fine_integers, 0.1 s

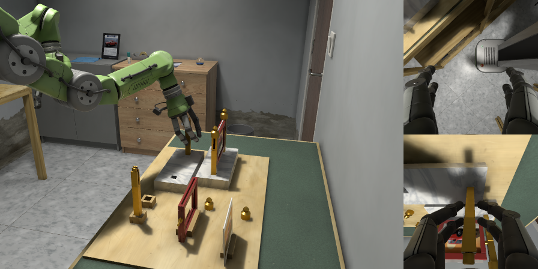R 643 -112 102, 26 -31 -91, 74 67 -2, 24, tips 19 -20 147, 18 20 146, -18 21 146, -18 -20 147. L 307 129 222, -1 -30 -95, -100 2 0, 126, tips 18 74 147, 18 -74 147, -18 -74 147, -18 74 147. Base. Camera 58 -990 549, 54 75 -38, 82 -58 1
64288,-11213,10154,11121,25226,-2651,2439,1853,-2037,14666,1842,2002,14619,-1842,2065,14649,-1842,-2003,14655,30680,12871,22208,20327,-20795,3076,12610,1842,7402,14657,1842,-7409,14653,-1842,-7409,14653,-1842,7410,14652,0,0,0

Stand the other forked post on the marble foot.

63632,-10473,10568,11122,25227,-2650,3023,1853,-2336,14664,1842,2300,14619,-1842,2304,14605,-1842,-2353,14624,30681,12874,22211,20333,-20805,3090,12610,1842,7402,14656,1842,-7410,14652,-1842,-7410,14652,-1842,7410,14652,-10,8,-1
